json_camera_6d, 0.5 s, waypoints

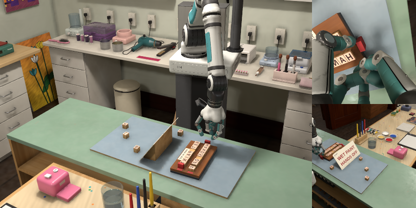R 239 136 1575, -4 88 47, 95 18 -26, 30, tips 0 -36 147, -14 4 118, 10 13 147, -10 13 147, 20 7 91. Base. Camera 927, -4 -89 -46
{"arm": {"position": [0.239, 0.136, 1.575], "rotation": [0.311, -0.433, 0.846, 0.949, 0.181, -0.257], "gripper": 0.030, "thumb": [0.000, -0.036, 0.147], "index": [-0.014, 0.004, 0.118], "middle": [0.010, 0.013, 0.147], "ring": [-0.010, 0.013, 0.147], "little": [0.020, 0.007, 0.091]}, "base": [0.000, 0.000, 0.000]}

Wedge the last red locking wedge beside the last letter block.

{"arm": {"position": [0.240, 0.162, 1.590], "rotation": [0.319, -0.448, 0.835, 0.947, 0.120, -0.297], "gripper": 0.030, "thumb": [0.000, -0.037, 0.147], "index": [-0.017, 0.005, 0.115], "middle": [0.010, 0.013, 0.147], "ring": [-0.009, 0.013, 0.147], "little": [0.020, 0.007, 0.093]}, "base": [0.000, 0.000, 0.000]}
